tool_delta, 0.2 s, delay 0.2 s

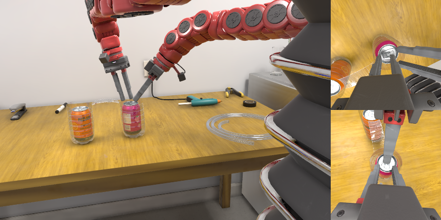R -107 244 933, -63 78 6, 9 0 100, 27. L -147 244 938, 22 97 -3, 97 -22 -10, 19. Camera 391, -1 30 95, 100 3 0

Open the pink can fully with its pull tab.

R489500511500500500500 L500503512
